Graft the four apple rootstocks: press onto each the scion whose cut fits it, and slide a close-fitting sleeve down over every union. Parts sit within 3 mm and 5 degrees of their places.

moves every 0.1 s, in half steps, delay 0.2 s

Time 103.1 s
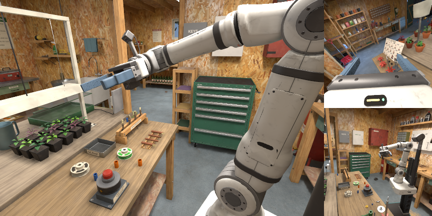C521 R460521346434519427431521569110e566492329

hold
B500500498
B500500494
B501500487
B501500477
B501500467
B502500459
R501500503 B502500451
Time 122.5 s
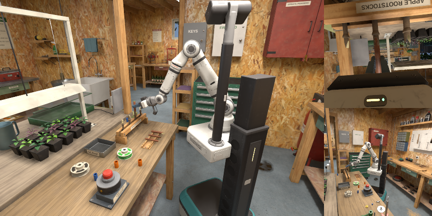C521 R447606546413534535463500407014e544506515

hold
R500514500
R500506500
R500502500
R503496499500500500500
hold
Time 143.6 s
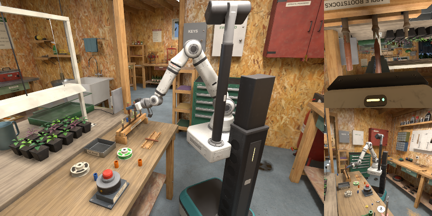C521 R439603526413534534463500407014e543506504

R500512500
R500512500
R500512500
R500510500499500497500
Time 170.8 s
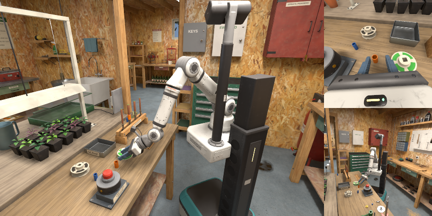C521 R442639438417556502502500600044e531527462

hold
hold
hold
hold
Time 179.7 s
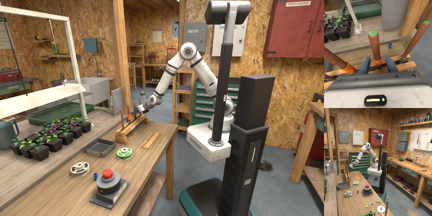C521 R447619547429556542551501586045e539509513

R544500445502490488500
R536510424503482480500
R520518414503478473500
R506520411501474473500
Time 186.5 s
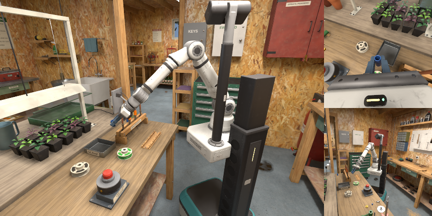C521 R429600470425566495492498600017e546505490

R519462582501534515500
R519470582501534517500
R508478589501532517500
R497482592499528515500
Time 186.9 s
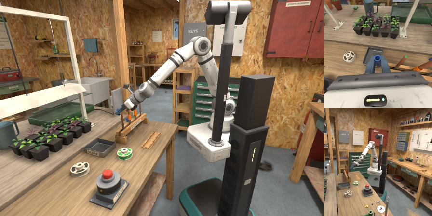C521 R433591487420558516518498598017e553501494

R485492575499520508500
R483500551501510504500
R487502525
hold
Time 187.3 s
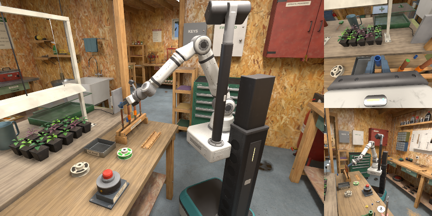C521 R432588504419551530535501594017e551502497

hold
hold
hold
hold
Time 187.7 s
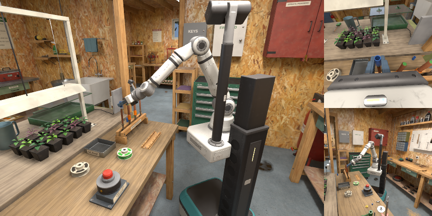C521 R431589506419550530535501594017e551502497

hold
R500508500
R501514498
R501516498
R500514500
R500512500
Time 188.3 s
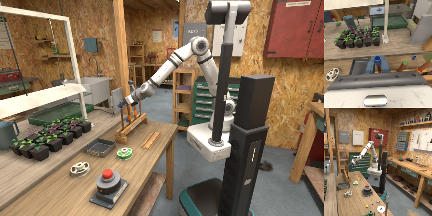C521 R431591506419550530535501594017e550503497

R500512500
hold
hold
R500500500
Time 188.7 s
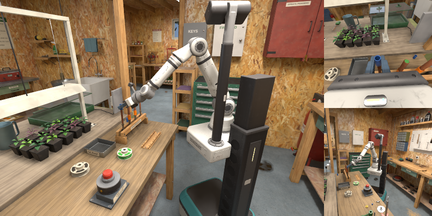C521 R431593506419550530535501593017e548503497

hold
R500502500
R500512500
R500526500
R500538500
R502546501
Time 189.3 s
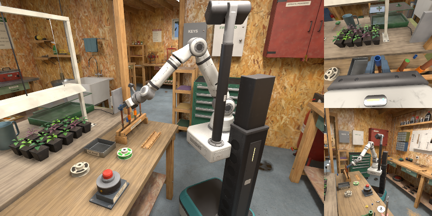C521 R431595506419550530535501593017e547504496

R502552501
R500554500
R501550498
R501544498
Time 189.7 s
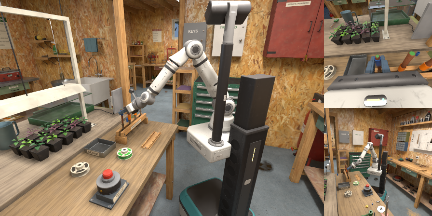C521 R431605506419550530535501593017e540509496

R503540499
R503534499
R503526499
R503520499
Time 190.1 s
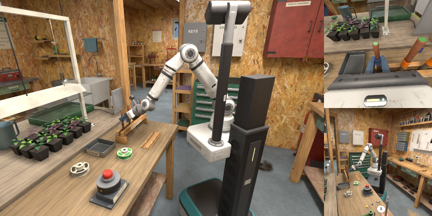C521 R431615506419550531536501593017e535513495

R503516499
R503512499
R503508499
hold
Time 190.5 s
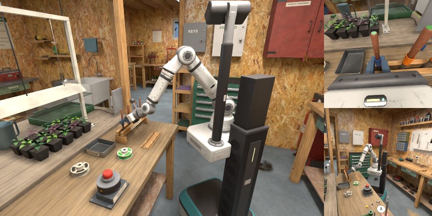C521 R431619506419550531536501593017e532515495

hold
R503504499499500497527
hold
R500502500500500500500
hold
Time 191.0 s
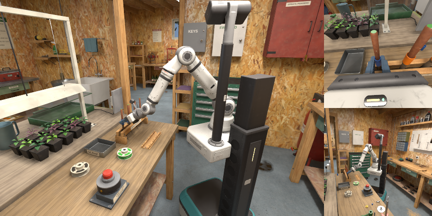C521 R431619506419551530536501593019e532515495

R500498500
hold
hold
hold
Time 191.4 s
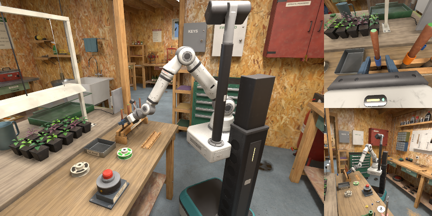C521 R431619506419550531536501593044e532515495

R524496498499498497500
R553496499496496492500
R581494510491494482500
R597494526487490470500
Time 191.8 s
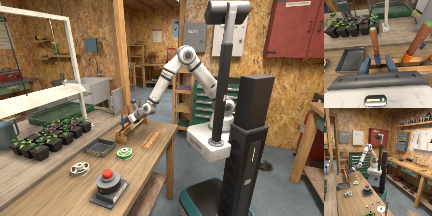C521 R437619506420553529534501594044e536512495

R602494547487488464500
R597496562487486462500
R587496575490482461500
R576496587492480461500
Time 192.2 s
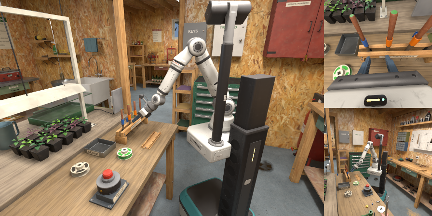C521 R457618515433572517526502596044e552501504

R562496597497476465500
R547498604499472470500
R531500609502468475500
R518500611504466482500
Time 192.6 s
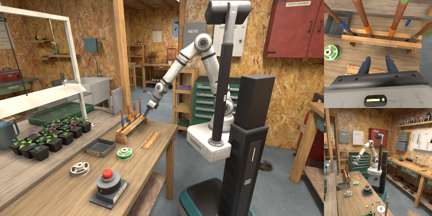C521 R471616534451587504509501600044e560498514

R503498611504464489500
R490496611501464496500
R476498608499466502500
R465500604497468509500
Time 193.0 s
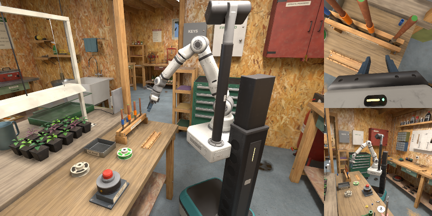C521 R472616558459591494483499598044e556502526

R449504595492472516500
R435510586486474523500
R421526566481474525500
R413540547478476527500
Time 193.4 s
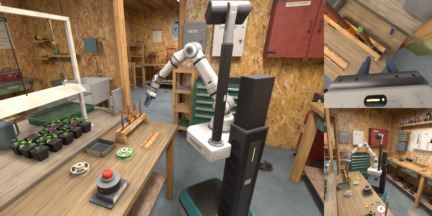C521 R462617578452585478461502592044e548513543

R409554526478476528500
R410562512480474529500
R415568501484472528500
R422568495487474527500
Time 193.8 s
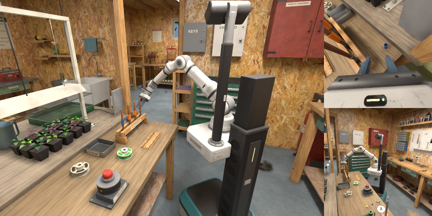C521 R443627586443570456443506582044e534537559

R437556492490480522500
R456540492495484515500
R477520492499492510500
hold
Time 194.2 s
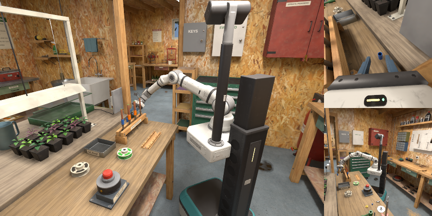C521 R430639585442557442430501571044e525561566

hold
hold
hold
hold
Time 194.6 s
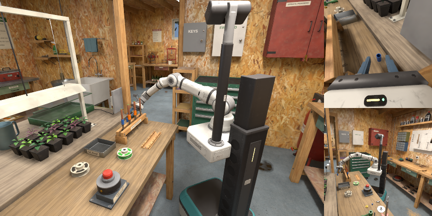C521 R429640585441556442429500571044e524562566

hold
R494514494500500500497
R487530489500500500492
R480540483
R479540480500500500490
R481532481
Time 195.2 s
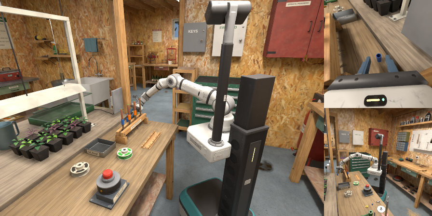C521 R427644583441556441429500571038e522566565

R482524484
R491510490
hold
R500498500
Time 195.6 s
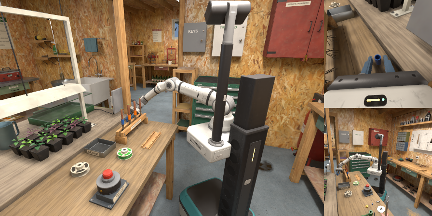C521 R423650579442556441429500571032e520571564

R500500500500500500468
hold
hold
hold
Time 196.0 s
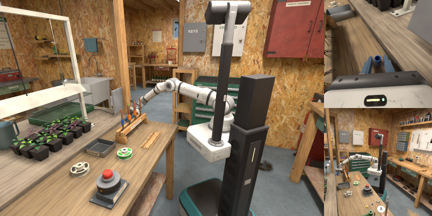C521 R423650579441556441429500571028e520571564

hold
hold
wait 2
R500476500
R501450498
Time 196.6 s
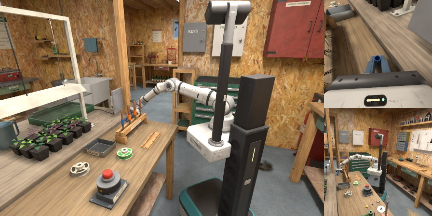C521 R423650579441556441429500571017e520571564

R505420497500504500500
R508404496500508500500
R512392496500514500500
R515392492500516500500
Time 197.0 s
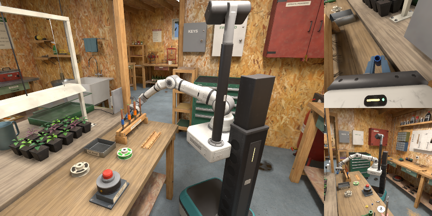C521 R423638579440556443431500572017e522558562

R518392491500518500500
R518394489501520498500
R521394488500522500500
R523394487500524500500
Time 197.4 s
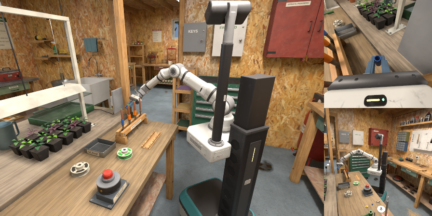C521 R427615578433556451440500580017e531536555

R527398488498530499500
R530404485500534500500
R535422484500536500500
R537444483500536500500
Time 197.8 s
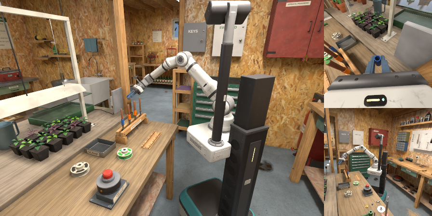C521 R432593575425556465458501591017e543516543

R537476485500536500500
R539504484500536500500
R550528477500534500500
R564538473501528498500
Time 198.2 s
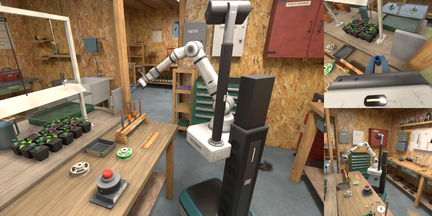C521 R440584571418555487484501599017e555505532

R562530472501516498500
R547514478
R525506489498502499500
hold
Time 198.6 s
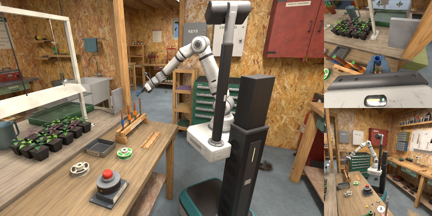C521 R452590566417555501501500600017e562500526

hold
hold
hold
hold
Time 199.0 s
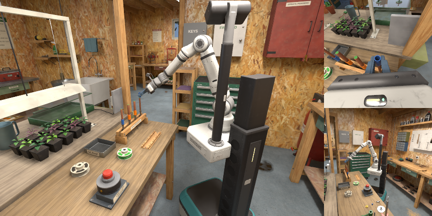C521 R454591565417556501502501600017e563499525

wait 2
R498500499503500499500
R496506499
R498510499
R500514500
R502512501
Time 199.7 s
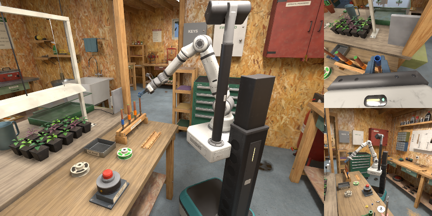C521 R454591565417556502502500600017e562500526

R500508500
hold
hold
hold
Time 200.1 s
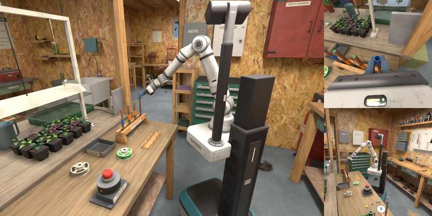C521 R454594565417556501502500600017e561500526

R500510500
R501524498
R501540498
R502548501
R502552501
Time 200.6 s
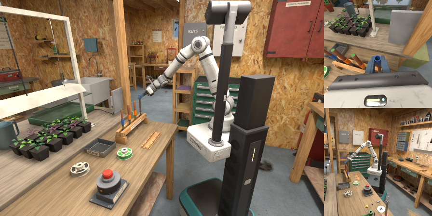C521 R454597565417556502502500600017e558502528

R503552499
R503550499
R503548499
R503542499
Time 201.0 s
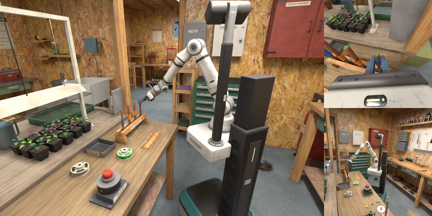C521 R454608565417556502502500600017e552506532

R503534499
R503526497
R503520497
R503516497498498499500
